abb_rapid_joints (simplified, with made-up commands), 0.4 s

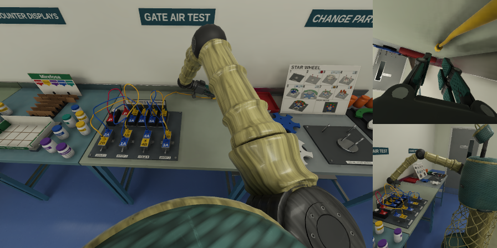R joints 109 17 -3 67 -70 -77 -41, 800 -657 57, -37 -83 -43, 91 -41 1, 28. Torso joints 682. Base. Head -30 46. Camera 120 -41 671, 60 -35 -72, -50 -87 0
MoveAbsJ [108.7,17.3,-2.9,66.7,-70.3,-77.2,-41.4], v10, fine, tool0;
g_MoveTo 27.8;
Set_torso [681.7];
Set_base [0.0,0.0,0.0];
Set_head [-30.1,46.3];

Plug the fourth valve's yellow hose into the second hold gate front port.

MoveAbsJ [107.5,17.2,-3.0,66.6,-70.1,-76.5,-40.5], v50, fine, tool0;
Set_head [-29.9,46.2];
